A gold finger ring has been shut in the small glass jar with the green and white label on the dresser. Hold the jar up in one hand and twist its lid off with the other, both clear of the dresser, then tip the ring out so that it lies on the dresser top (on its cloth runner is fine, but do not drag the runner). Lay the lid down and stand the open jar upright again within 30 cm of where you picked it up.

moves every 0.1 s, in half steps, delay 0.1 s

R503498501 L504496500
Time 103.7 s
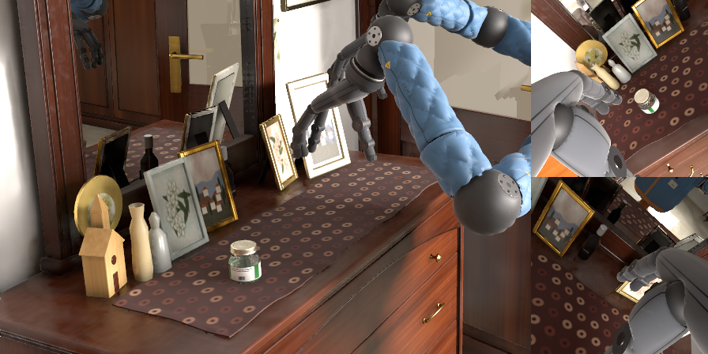C517 R545601713500600500415500553096t517487622i529606624m506607625r482607621e624576749 L527603605500600500585500447096t517513622i529394623m506393625r482393621e575606541

hold
Rr501490501 L503498501
Rr504458495
Rr505437468
Rr504447448
Rr501475453
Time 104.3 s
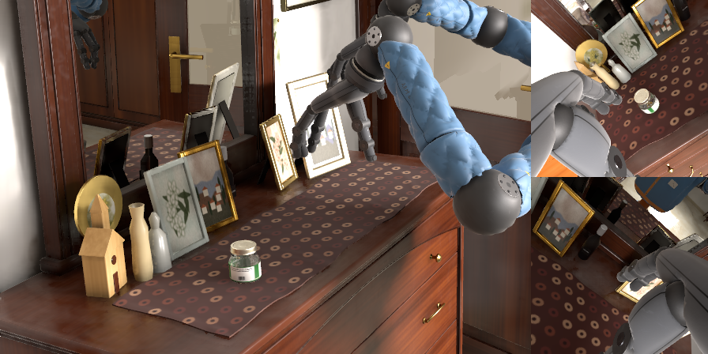C517 R544601713500600500415500553096t517487622i529606624m506607625r486565615e624576749 L526603605500600500585500447096t517513622i529394623m506393625r482393621e575606541

hold
hold
Rr500500497
Lm500502500
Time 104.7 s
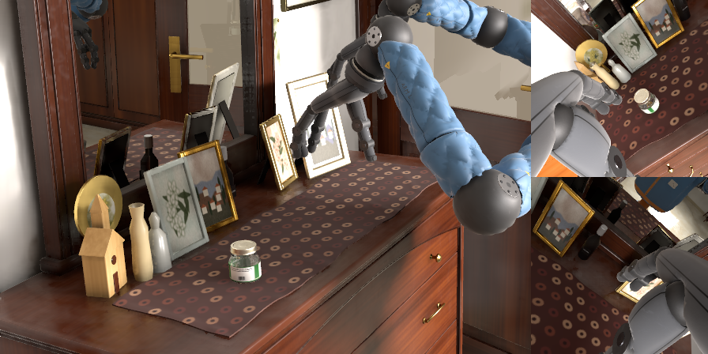C517 R544601713500600500415500553096t517487622i529606624m506607625r487540568e624576748 L526603605500600500585500447096t517513622i529394623m506393625r482393621e575606541

Lm500519499r501511502
Lm500544486r504542495
Li500501500m500556464r505563468
Lm500543457r504553450
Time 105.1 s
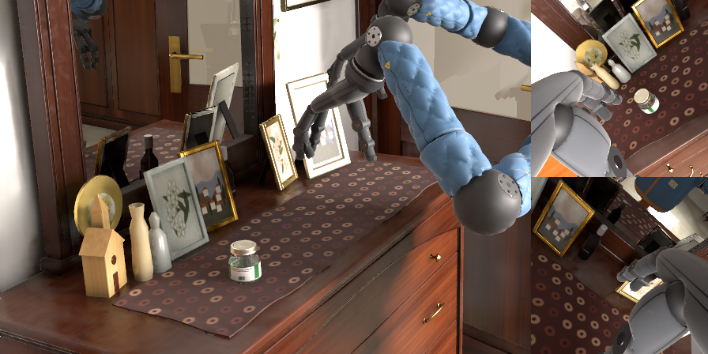C517 R544601713500600500415500553096t517487622i529606624m506607625r487540566e624576748 L526603605500600500585500447092t517513622i529394623m506414622r483408623e575606541

Lm500519468r501525456
Lm500505486
Lm500501494r500501493
Rt500501500 Li500501501m500500495r500500495
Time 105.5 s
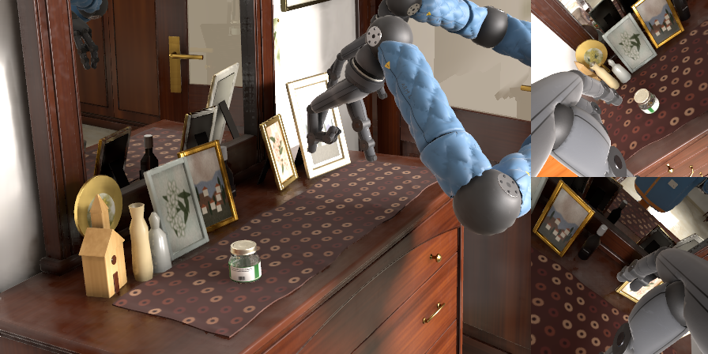C517 R544601713500600500415500553096t517487622i529606624m506607625r487540566e624576749 L526603605500600500585500447071t517513622i529395624m506456580r487460572e575606541

R505500501497500502500t500506502i499494501m500494500 L504502502500502500500t500494502i499511502r500499496
R506504503493500504500i499490501m500490500 L502508503500504500500t500489502i498517502m500500498r500499497
R506514506488498507500t500507502i499493501m500495500 L496522509500508500500t500488501i499514500
R504526507478498510500i500497500m500495500 L489538516500514500500t500488500i499509499
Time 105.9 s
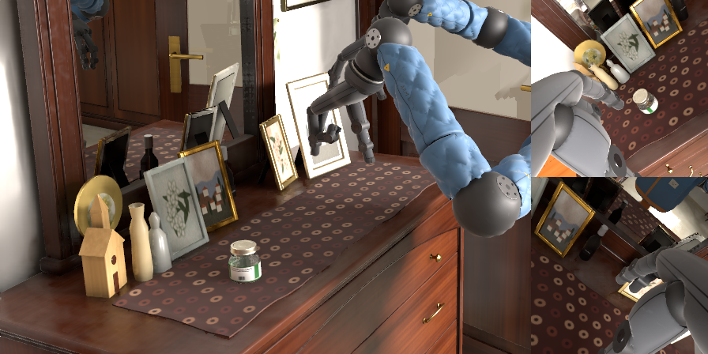C517 R545602713499600498415500553093t517491623i528600625m506602625r487540566e625577750 L526604605501600500584500446061t517508623i528405626m506456575r487460567e575607541

R503536510473498514500t500503500 L478546522500518500500t500490500i500502500
R505538509470496516500t500505501i500496500m500496500 L471548526499520503500t500494500i500507500
R507538508468496517500t500524502i499487501m500488500r500501498 L466544529499520503500t501475499i498527497m500500498r500500497
R506538506468498517500t500503500i500498500m500497500r500501500 L463540531500520500500t500497500i500503500m500501500r500500499
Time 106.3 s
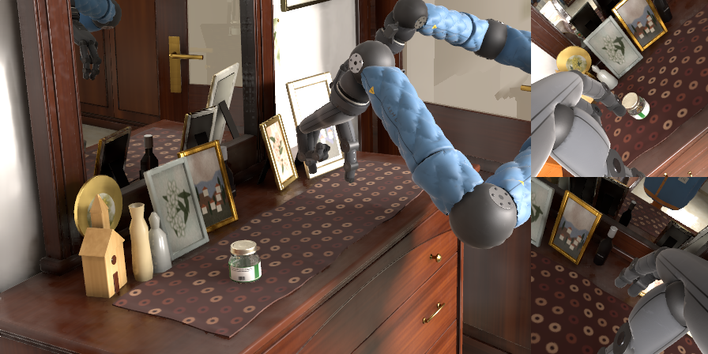C517 R545608714491598482414501551085t517496624i528597625m506597625r487540566e629586761 L522613609501600500578499437045t517496624i527413625m506456575r487460567e574612542

R506538506468498517500t500495499i500504500m500503500r500500501 L460536531500520500500t500502500i501494500m500500501r500500501
R505538504467496515500t500488498 L457534530501518502500m500500501r500500502
R505538504468496517500m500504500 L456532531503518501500r500500501
R505538504468496517500t500498499 L453530535503518501500i500498500
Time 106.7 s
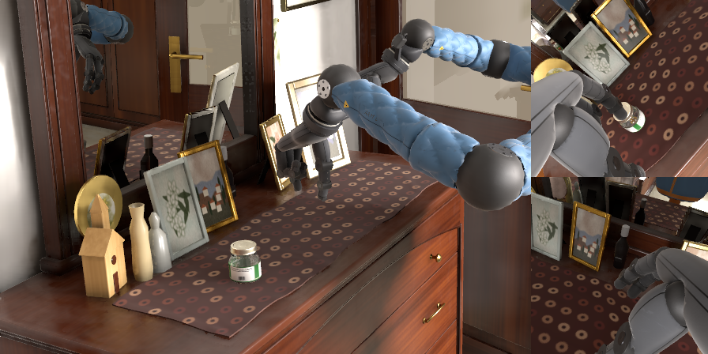C517 R545618714479587456412503548080t517499625i528595625m506596625r487540567e635600771 L512623616501600499566499425037t517491624i527417625m506456575r487460567e576593541

R502538503468496517500 L451528536501518502500
R501536502468498517500 L451528536502518503500
R502536499465498516500 L451528536502518503500
R503536498466496518500 L453528535501518502500
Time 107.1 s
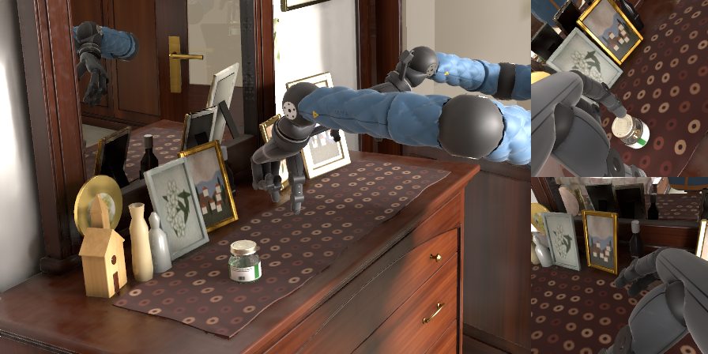C517 R544626714470571436411503545083t517497624i528596625m506597625r487540567e642615777 L501631623501600499555499416040t517492624i527416625m506456575r487460567e569580551

R502538496468496517500 L454528536501518502500
R501536497468498517500 L456530535501520502500
R500534496468498517500 L458532532501520502500
R501536495468496517500 L463534529503518501500
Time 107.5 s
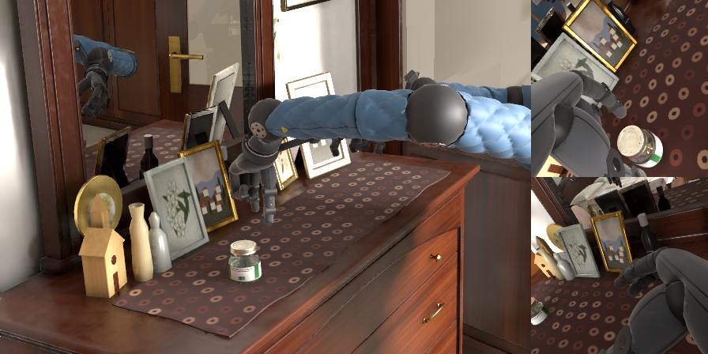C517 R544634713465549420409503542083t517497624i528596625m506597625r487540567e649630778 L490638631500600499542499409040t517492624i527416625m506456575r487460567e559580564

R500534493468496517500 L474528522503514501500
R499534491468496517500 L487518513501510502500
R500530488470498516500 L494506506
R501524486473496514500 L501500502
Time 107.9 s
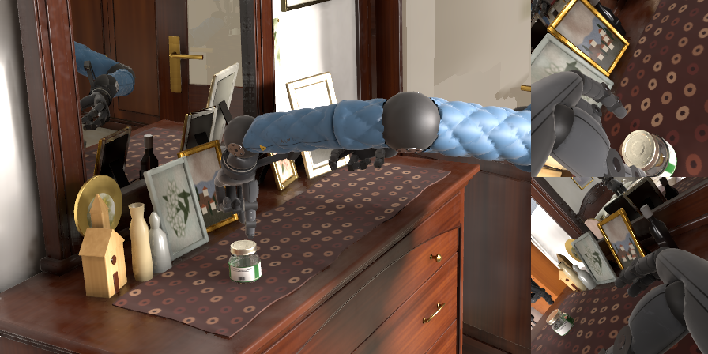C517 R543640711463527411408502539083t517497624i528596625m506597625r487540567e654642775 L483645636500600500532500405040t517492624i527416625m506456575r487460567e553584573

R500520488478498510500e478452518
R498514497483502507500e469422523
R503508501490500503500e472428516
Re483458507
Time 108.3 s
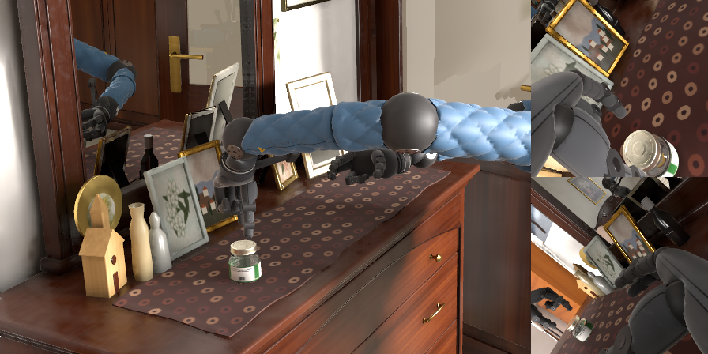C517 R542646708463505407407500537083t517497624i528596625m506597625r487540567e651635777 L483645636500600500531501405040t517492624i527416625m506456575r487460567e552584573

hold
hold
hold
hold
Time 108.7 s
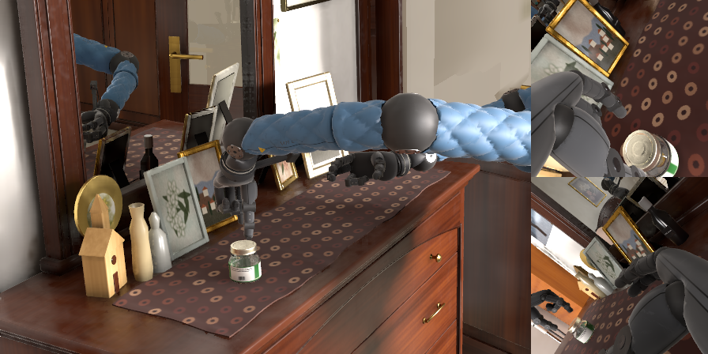C517 R542646709463504407407500537083t517497624i528596625m506597625r487540567e650630778 L483645636500600500531500405040t517492624i527416625m506456575r487460567e552584573

hold
R507494496 L504494500
R509492495 L507492500
hold
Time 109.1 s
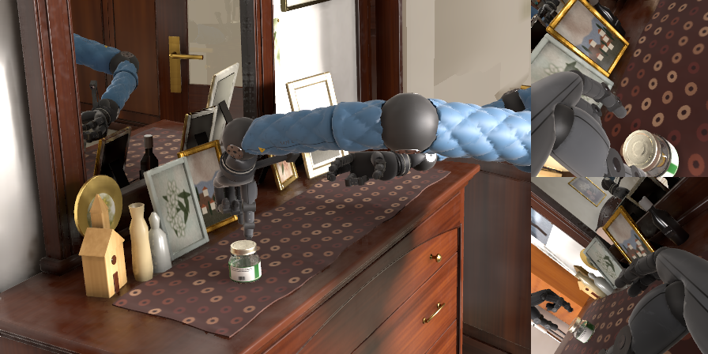C517 R542646709463504407407500537083t517497624i528596625m506597625r487540567e650631778 L483645636500600500531501405040t517492624i527416625m506456575r487460567e552584573

hold
hold
L503502501t500498500i500502500
L503506501t500489499i499512499m500500499r500500499
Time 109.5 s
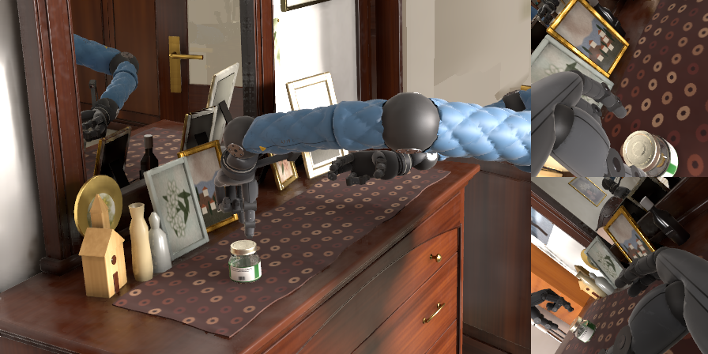C517 R543646709463504407407500537083t517497624i528596625m506597625r487540567e650631778 L483645636500600500531501405040t517492624i527416625m506456575r487460567e553584573

L501516502t500499500i500502500m500500501r500500499
L499522503t500490499i499510499m500500499
L501528502t500504500i501495500m500500501r500500501
L500526500r500500501
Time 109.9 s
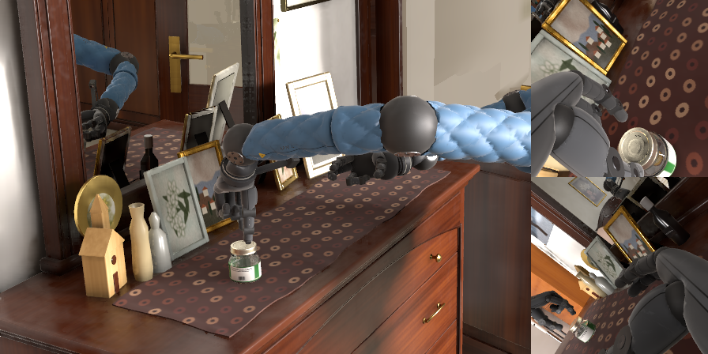C517 R543646709463504407407500537083t517497624i528596625m506597625r487540567e650631778 L482649636500600500531500405031t517487624i526422625m506456575r487460566e552586573

L500524500
L503520501
L505514501
L503506501
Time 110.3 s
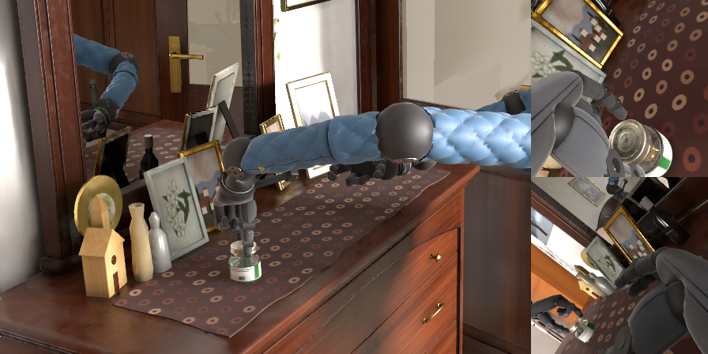C517 R543646709463504407407500537083t517497624i528596625m506597625r487540567e650631778 L482655636500600500531500405036t517490623i527418625m506456575r487460567e551589574

L503500501
hold
Lt500496500i500503500
Lt500494500i500505500
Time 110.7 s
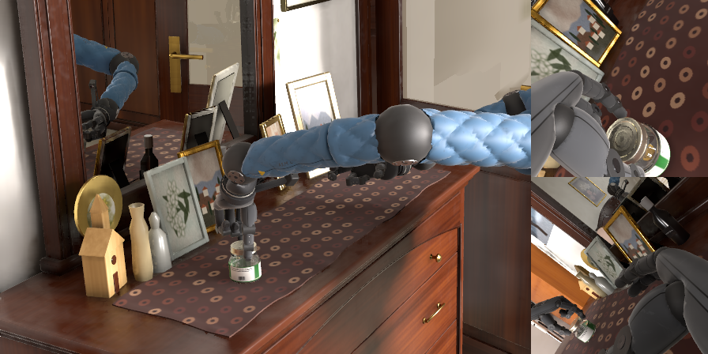C517 R543646709463504407407500537083t517497624i528596625m506597625r487540567e650631778 L482656636500600500531501405036t517490623i527418625m506456575r487460567e551589574

hold
Lt500496500i500505500
Lt500501500i500501500
Lt501479497i498521496m500500498r500500498
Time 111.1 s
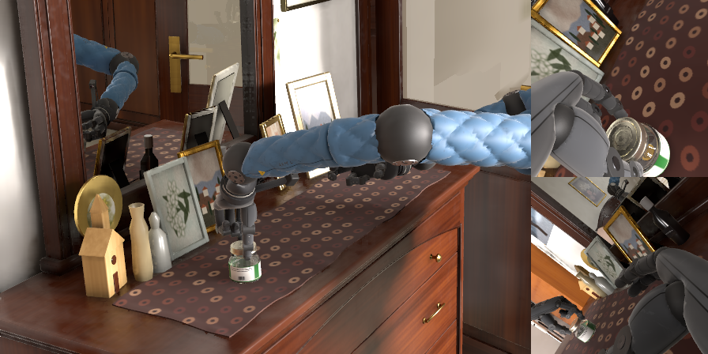C517 R543646709463504407407500537083t517497624i528596625m506597625r487540567e650631778 L482656636500600500531501405030t517486624i526422625m506456575r487460567e551589574

Lt504458487i497539486m500500497r500500497
Lt507445475i496550473
Li496549474m500500497r500500497
Lt512446474i495552471m500500497r500500497
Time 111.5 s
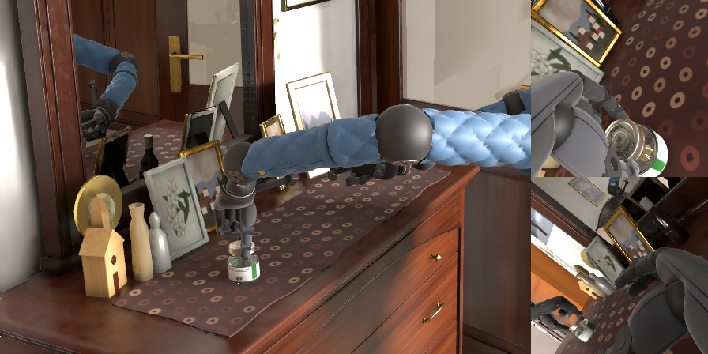C517 R543646709463504407407500537083t517497624i528596625m506597625r487540567e650631778 L482656636500600500531500405025t512482623i526425624m506456573r487460564e551589574

Li495554470m500500497r500500497
Lt515452477i495557469m500500497r500500497
hold
Rt500501500i500499500m500499500 Lt515455478i495560468m500500497r500500497
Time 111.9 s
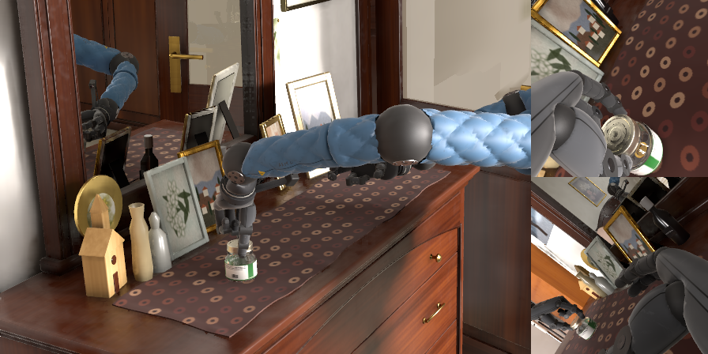C517 R543646709463504407407500537083t517497624i528596625m506597625r487540567e650631778 L482656636500600500531500405021t510475622i527419624m506456569r487460561e551589574

R500496493t500506501m500497500r500500499 L505486501
R495496484t500501500m500499500r500501500 L505474501500502500500m500500497r500499498
R489496469498498501500t500499500r500501500 L512462505500506500500
R482496457499496503500r500500501 L522450510500514500500
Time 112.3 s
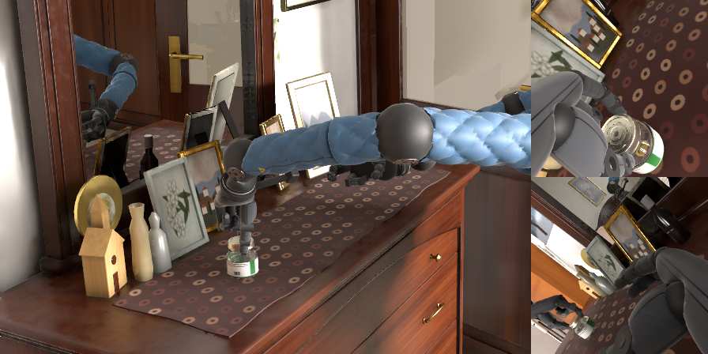C517 R542646707463504407407501537078t517500624i528595625m506595625r487540566e649632777 L482654636500600500531500405021t513475622i527418623m506456566r487459558e551588574

R475496445501496502500e456502465 L536444518498524501500t513455477m500499498r500499499
R471496438500496500500r500499500 L548444525498530501500
R469496435500494500500 L560450534500534500500
R468498433500494500500 L568460536499536498500
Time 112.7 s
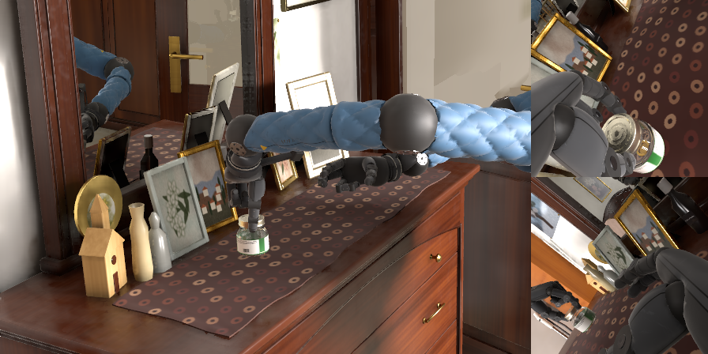C517 R536646696466503406406500534081t517498624i528595625m506595625r487540567e641633770 L489643640499600500515500401022t515475622i527418623m506455564r487458557e552584573

R466496434500496500500 L571466542499536498500
R470498437500496500500 L573472545500534500500
R472496445500496500500 L572478548500534500500
R478496455 L567484546500534500500
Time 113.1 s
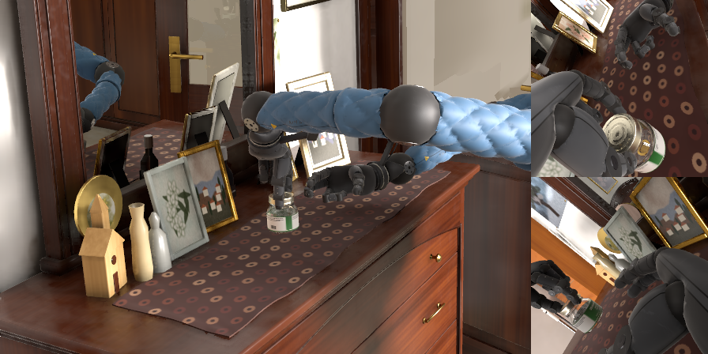C517 R528646681470503405404500530081t517498624i528595625m506595625r487540567e630633759 L503637649499600500488500401022t515475622i527418623m506455563r487458557e553581574

R486498469500498500500 L555492542501530497500
R494498482 L541494534501524497500
R499494491 L528496523500514500500
L519496517
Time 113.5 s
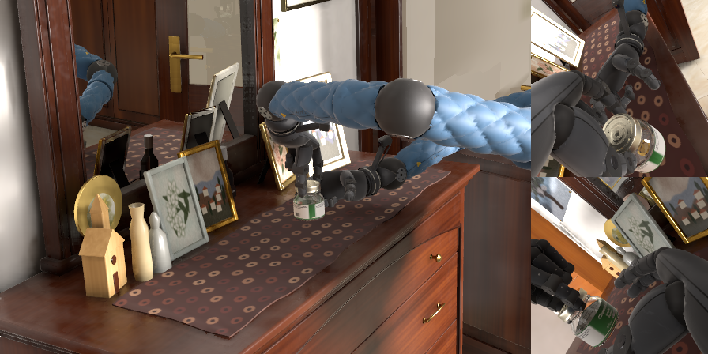C517 R524646674472503404404500528081t517498624i528595625m506595625r487540567e624630752 L515635658500600500466500406022t515475622i527418623m506455563r487458557e552579578

L512496509
Lt512455477i496561469r500499500
hold
hold
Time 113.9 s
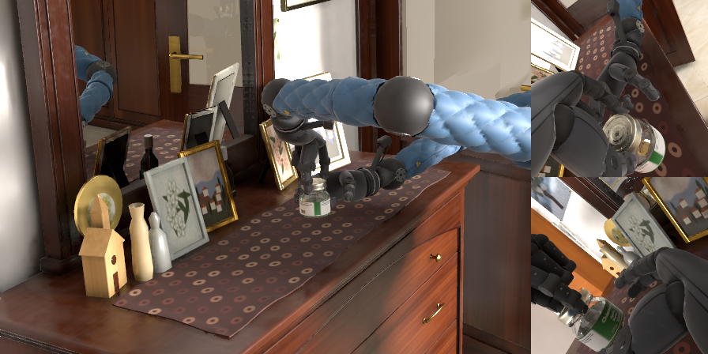C517 R523646673472503404404500528081t517498624i528595625m506595625r487540567e624631752 L517635660500600500464500407022t515475622i527418623m506455563r487458557e552579579

hold
R505496501
R506498503 L504498502
hold
